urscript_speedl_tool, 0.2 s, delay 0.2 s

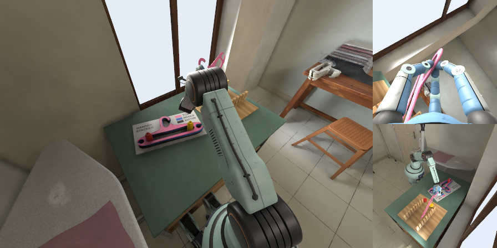R 86 386 776, 34 -46 82, 67 -50 -55, 1, tips 0 -11 147, 5 5 147, -6 4 146. Base. Camera 668, 0 75 66, 100 0 0

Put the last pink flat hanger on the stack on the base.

speedl(in_tool([0.110, -0.038, -0.263, -0.09, -0.93, -0.92]), a=5)
rq_move(252)
set_thumb([0.000, 0.000, 0.000])
set_index([0.000, 0.000, 0.000])
set_middle([0.000, 0.000, 0.000])
set_base([0.000, 0.000, 0.00])
